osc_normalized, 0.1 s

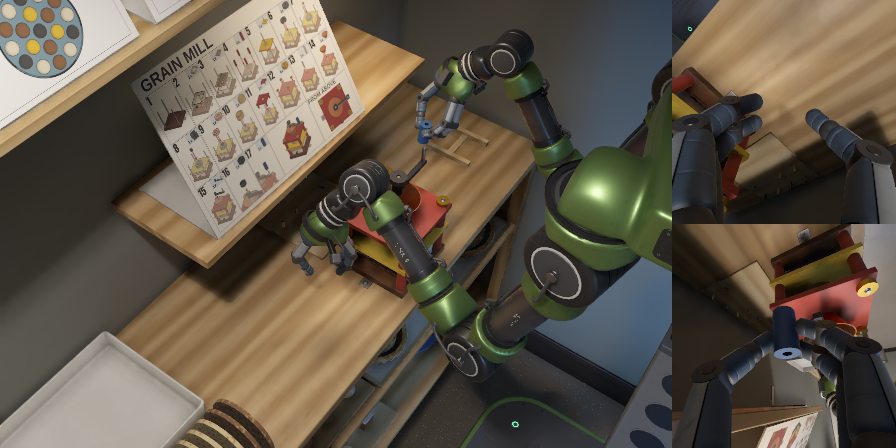R 535 -159 256, 21 50 -84, -94 35 -2, 15, tips 0 -16 145, 12 18 147, -12 15 146. L 538 187 142, 0 0 -100, 68 73 0, 41, tips 0 30 146, 12 -28 146, -12 -28 147. Base. Camera -57 991 1427, 38 -53 -76, -81 -59 1

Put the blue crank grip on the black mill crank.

[-0.048, 0.084, 0.068, -0.015, 0.014, 0.082, 1.00, 0.000, 0.000, 0.000, 0.000, 0.000, 0.000, 0.000, 0.000, 0.000, 0.000, 0.000, 0.000, 0.000, 0.000, 0.000, 0.36, 0.000, 0.000, 0.000, 0.000, 0.000, 0.000, 0.000, 0.000, 0.000, 0.000, 0.000, 0.000]
